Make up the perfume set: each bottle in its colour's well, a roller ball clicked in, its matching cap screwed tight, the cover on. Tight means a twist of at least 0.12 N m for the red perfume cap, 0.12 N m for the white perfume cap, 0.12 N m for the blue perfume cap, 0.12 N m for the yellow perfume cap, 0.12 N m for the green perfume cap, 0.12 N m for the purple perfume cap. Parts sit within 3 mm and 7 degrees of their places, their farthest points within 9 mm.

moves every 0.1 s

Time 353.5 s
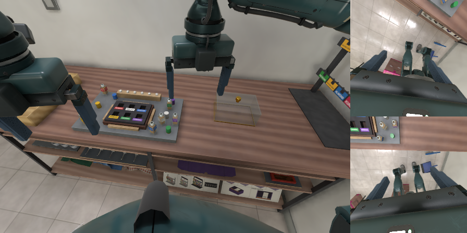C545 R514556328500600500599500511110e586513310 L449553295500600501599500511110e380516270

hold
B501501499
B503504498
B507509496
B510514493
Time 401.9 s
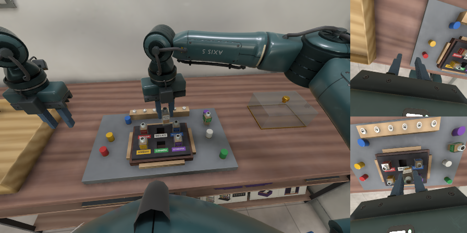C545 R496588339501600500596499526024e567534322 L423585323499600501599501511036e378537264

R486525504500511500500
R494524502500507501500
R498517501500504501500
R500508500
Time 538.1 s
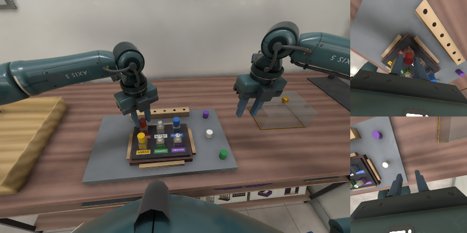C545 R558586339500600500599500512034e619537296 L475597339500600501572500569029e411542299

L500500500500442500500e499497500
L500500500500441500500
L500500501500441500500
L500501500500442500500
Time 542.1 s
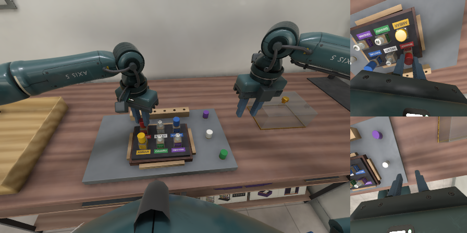C545 R558586339500600500599500512034e619537296 L475597339499600501412499547021e411542299

L500502500500559500500
L500502500500559500500e499498500
L500502500500558500500
L500502500500558500500
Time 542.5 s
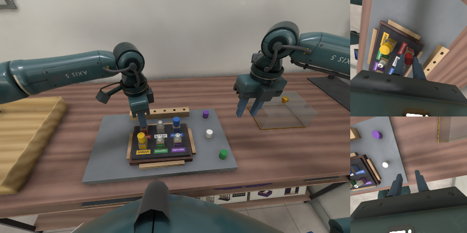C545 R558586339500600500599500512034e619536296 L475597339499600501475499597021e411541300

L500502500500559500500
L500502500500559500500
L500502500500559500500
L500502500500559500500
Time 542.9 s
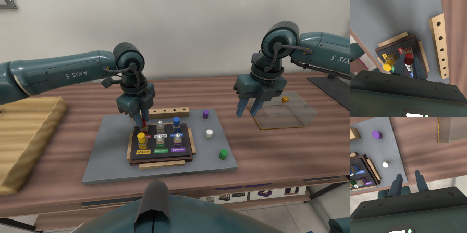C545 R558586339500600500599500512034e619536296 L475597339499600501556500583021e411541300

L500502500500559500500
L500502500500558500500
L500501500500558500500
L500501500500559500500
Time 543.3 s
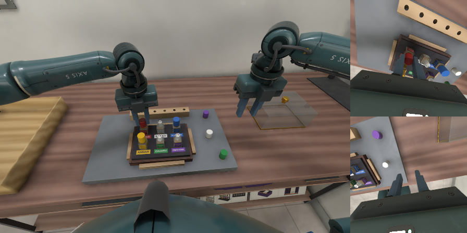C545 R558586339500600500599500512034e619536296 L475597339500600501597500525021e411542299

L500501500500559500500
L500501500500559500500e500497501
L500501500500559500500
L500501500500555501500
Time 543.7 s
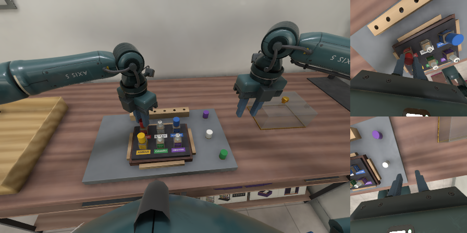C545 R558586339500600500599500512034e619536296 L475597339500600501577501436021e411541299

L500501500500535500500
L500501500500514500500
hold
hold
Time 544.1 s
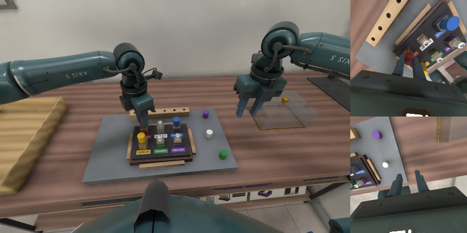C545 R558586339500600500599500512034e619537296 L475597339500600501561501421021e411541300

L500501500500500500510
L500501500500500500508
hold
hold
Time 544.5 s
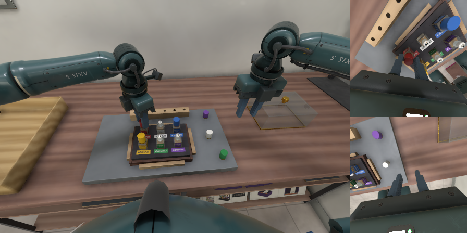C545 R558586339500600500599500512034e619537296 L475598339500600501561501421029e411541299

L500500500500496500500
L500499500500476500500
L500499500500455500500
L500499500500444500500
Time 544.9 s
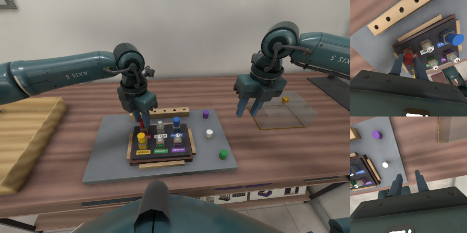C545 R558586339500600500599500512034e619536296 L475597339499600501588501453029e411541299

L500500500500442500500
L501500500500441500500
L501500500500441500500
L500500500500442500500e499497500
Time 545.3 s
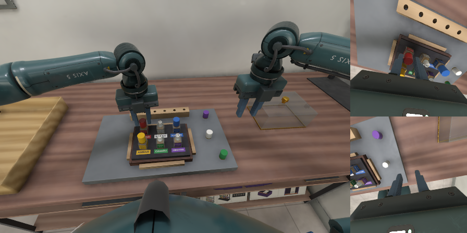C545 R558586339500600500599500512034e619536296 L475597339499600501594501534029e412542300

L499500500500442500500
L500499500500441500500
L500500500500441499500
L500500500501441499500
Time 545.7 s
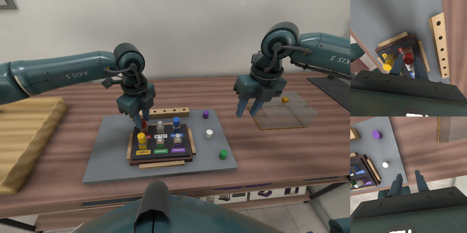C545 R558587339500600500599500512034e619537296 L475597339500600501538500593029e412541299

L500500500500441500500
L500500500500441500500
L500500500500442500500
L500500500500442500500e499498500
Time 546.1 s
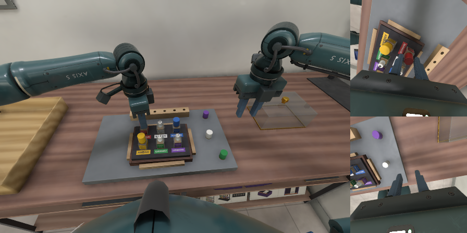C545 R558587339500600500599500512034e619537296 L475597339499600501457499590029e411542299

L500500500500442500500
L500500500500441500500
L500500500500441499500
L500500500500441499500
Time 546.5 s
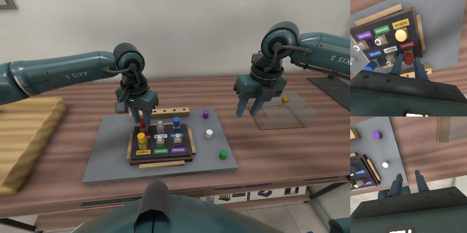C545 R558586339500600500599500512034e619537296 L475597339500600501404500528029e411542299

L500500500500441500500
Re500501500 L500500500500441500500e501497500
L500500500500441500500
L500500500500442500500
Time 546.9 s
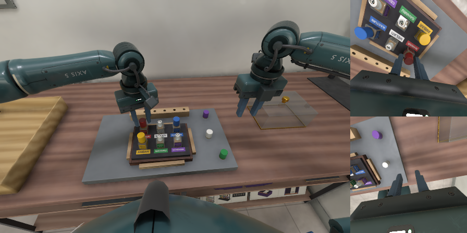C545 R558586339500600500599500512034e619536296 L475597339499600501415500447029e411541299

L500500500500442500500
L500500500500441500500
L500500500500441499500
L500500500500441499500
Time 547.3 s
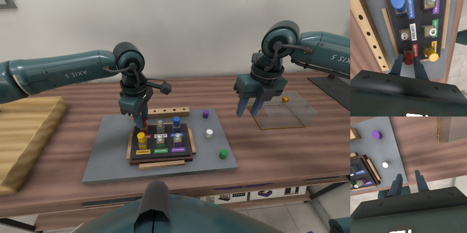C545 R558586339500600500599500512034e619536296 L475597339500600501482501402029e411541299

L500500500500445500500
L500500500500465500500
L500500500500486500500
hold
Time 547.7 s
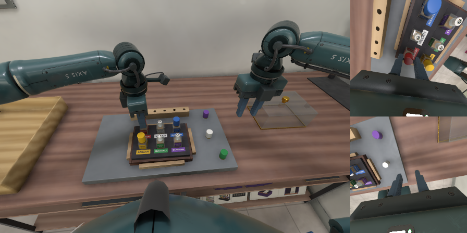C545 R558586339500600500599500512034e619536296 L475597339499600501524501403029e411541299

hold
L500500500500501500471
hold
hold
hold
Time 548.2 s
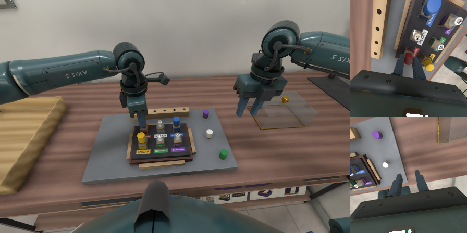C545 R558586339500600500599500512034e619536296 L475597339499600501523501403022e411541299

L500501500500504500500
L500501500500523500500
L500502500500544500500
L500502500500556500500e500499501
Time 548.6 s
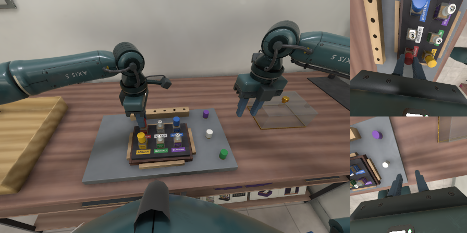C545 R558586339500600500599500512034e619536296 L475597339499600501492501400021e411541299

L500502500500558500500
L500502500500558500500
L500502500500558500500
L500502500500559500500
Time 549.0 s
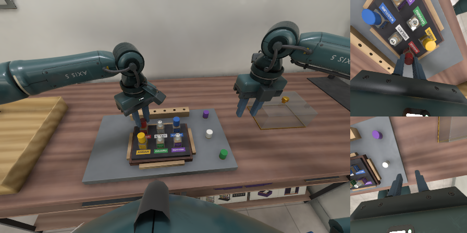C545 R558586339500600500599500512034e619536296 L475597339500600501421500438021e411541299

L500502500500559501500
L500502500500559501500
L500502500500559500500
L500502500500559500500
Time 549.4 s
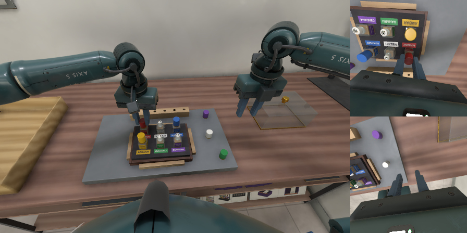C545 R558586339500600500599500512034e619536296 L475597339499600501402499517021e411542300

L500502500500559500500e500499501
L500502500501559500500
L500502500501558500500
L500502500500558500500
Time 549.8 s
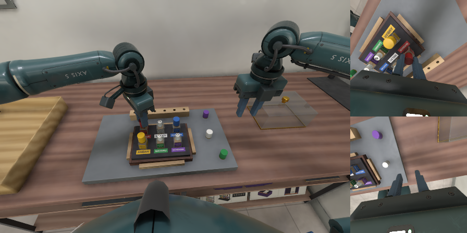C545 R558586339500600500599500512034e619536296 L475597339500600501447499585021e411541299

L500502500500559500500
L500502500500559500500
L500502500501559500500
L501502500500559500500
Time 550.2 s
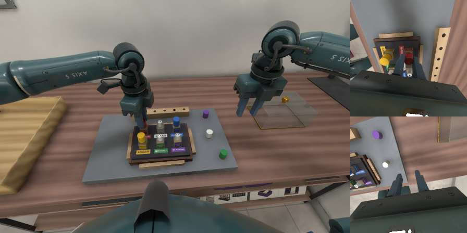C545 R558586339500600500599500512034e619536296 L475597339500600501528499596021e411542299

L501502500500558500500
L500502500500558500500e500498501
L500502500500559500500
L500502500500559500500
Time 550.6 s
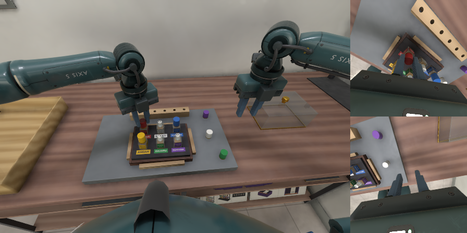C545 R558586339500600500599500512034e619536296 L475597339499600501590500544021e411541300

L501502500500559500500
L501502500500559500500
L500502500500559500500
L500502500500559500500
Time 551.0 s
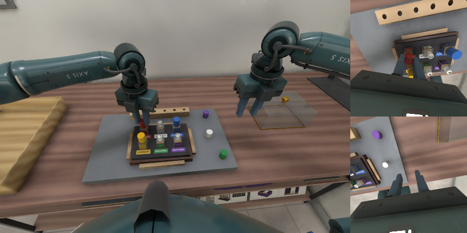C545 R558586339500600500599500512034e619536296 L475597339499600501593501463021e412541300

L500502500500555500500
L500502500500535500500
L500502500500514500500
hold
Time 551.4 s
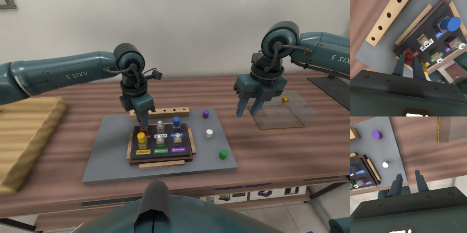C545 R558586339500600500599500512034e619536296 L475597339499600501562501421021e411542300

hold
L500500500500500500500
hold
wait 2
L500500500500500500510
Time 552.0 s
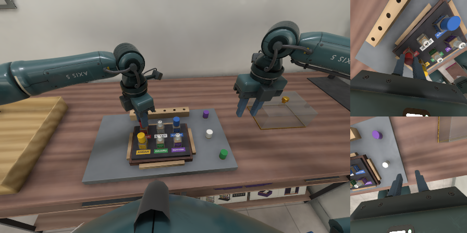C545 R558586339500600500599500512034e619536296 L475597339499600501561501421022e412542299

L500500500500500500508
hold
hold
L500500500500498500500
L500500500500481500500
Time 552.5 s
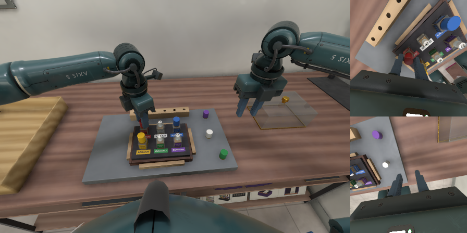C545 R558586339500600500599500512034e619536296 L475597339499600501562501422029e412542299

L500500500500459499500
L501500500500445499500
L500500500500442500500
L500500500500442500500
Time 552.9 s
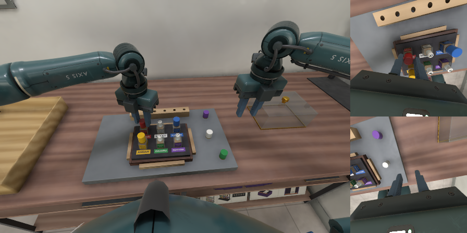C545 R558586339500600500599500512034e619536296 L475597339500600501598501478029e411542299

L500501500500441500500
L500501500500441500500
L500500500500441500500
L500500500500442499500
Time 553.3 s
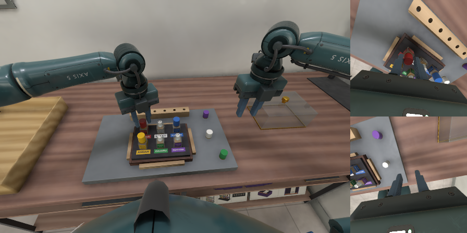C545 R558586339500600500599500512034e619536296 L475598339499600501582500558029e412543300

L500500499500442499500
L500500499500442499500e499497500
L500500500500443500500
L500500501500460500500
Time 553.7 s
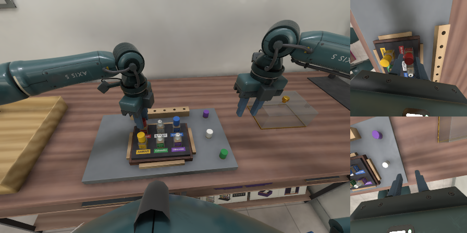C545 R558586339500600500599500512034e619536296 L475597339499600501513499599029e411542299

L500500500500482500500
L500500500
hold
L500500500500500500488
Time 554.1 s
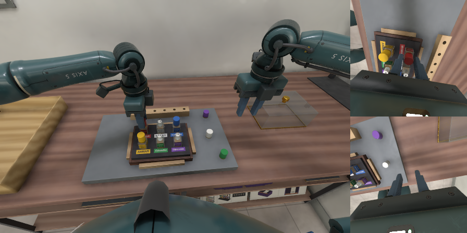C545 R558585339500600500599500512034e619536296 L475597339499600501497499600029e411541299

hold
hold
hold
L500500500500502500500
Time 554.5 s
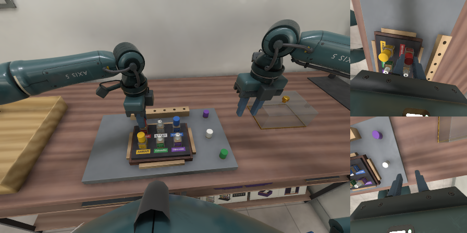C545 R558585339500600500599500512034e619536296 L475597339499600501497499600022e411542299

L500501500500519500495
L500501500500540500500
L500502500500553500500
L500502500500556500500
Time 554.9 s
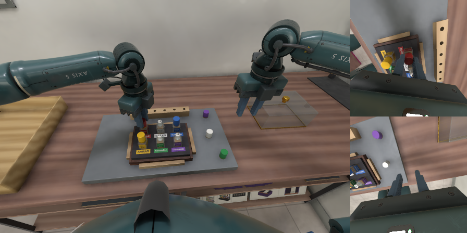C545 R558585339500600500599500512034e619536296 L475597339499600501543499590022e411542299

L500502500500556500500
L500502500500556500500
L500502500500551500500
L500502500500544500500
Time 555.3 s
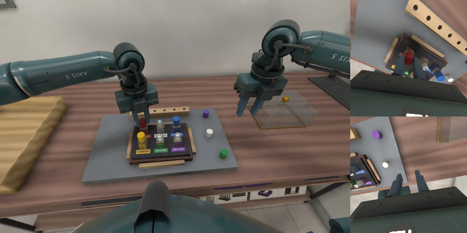C545 R558585339500600500599500512034e619536296 L475597339499600501594500535022e411542299

L500502500500534500500
L500501500500526500500
L501501500500515500500
L501501500500507500500
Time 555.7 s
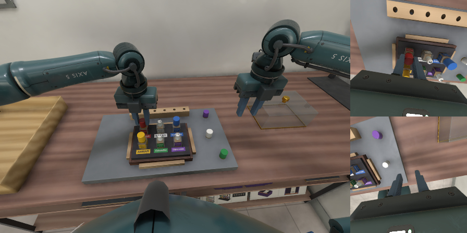C545 R558586339500600500599500512034e619536296 L475597339499600501600501500022e411542299

L500500500500500500500
hold
hold
hold
hold
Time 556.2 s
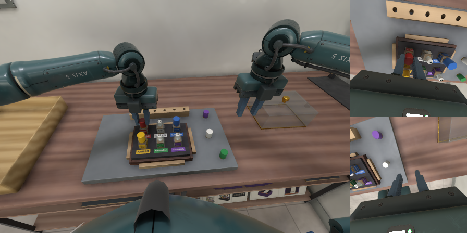C545 R558585339500600500599500512034e619536296 L475597339499600501600501500022e411542299

L500501500500506500500
L500502500500511500500
L500502500500510500500
hold
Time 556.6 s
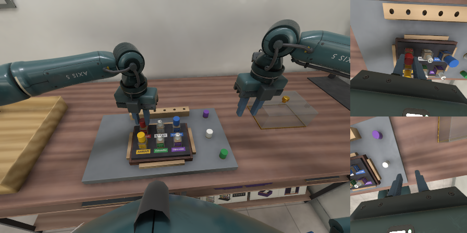C545 R558585339500600500599500512034e619536296 L475597339499600501600501492022e411542300

hold
R493505492500495500500 L500502500500503500512
R486510483500489500500 L500500500
R480514475500484500500 L499489500500501500500
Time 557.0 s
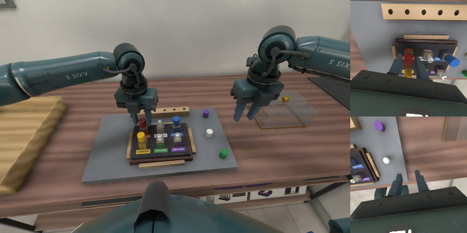C545 R555588335500600500598500522034e619537296 L475597339499600501600501490034e411542299

R478516473500482500500 L497475499500499500500
R478520472500481500500 L486469496500497500500
R479523474500481500500 L473471493500496500500
R482526479500482500500 L458482489500496500500
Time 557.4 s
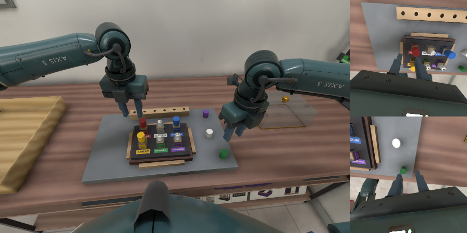C545 R546597324501600501588499547034e617540299 L467585337500600501600501495034e407537297

R486527484500484500500 L450492487500496500500
R492526490499488500500 L446499486500496500500
R496522495500492501500 L446501486500496500500
R499513499 L447501486500496500500
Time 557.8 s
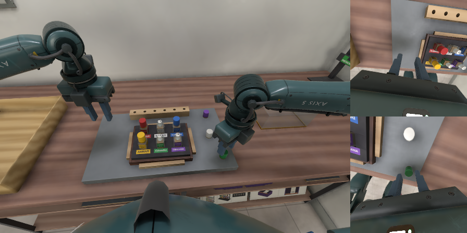C545 R543606320501600500580499560034e615544301 L448585331500600501600500500034e390538283

L450500486499495500500
L456500488499496501500
R500500500 L462500490500497501500e481498471
L469500492500498500500
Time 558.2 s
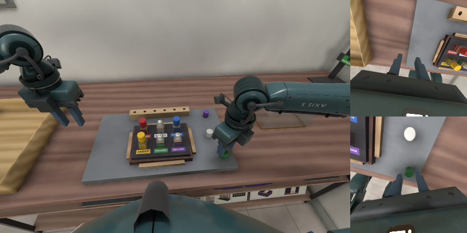C545 R543607320500600500580500560034e615545301 L428585325500600501600500506034e380538269

L476500494500498500500
L486501496
L495500499
hold
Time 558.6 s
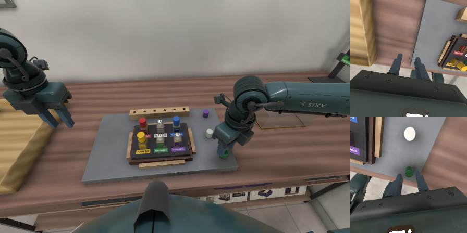C545 R543607320500600500580500560034e615545301 L423585324500600501600500507034e377538264

hold
R501507500
R501513500
R501514499e500502500
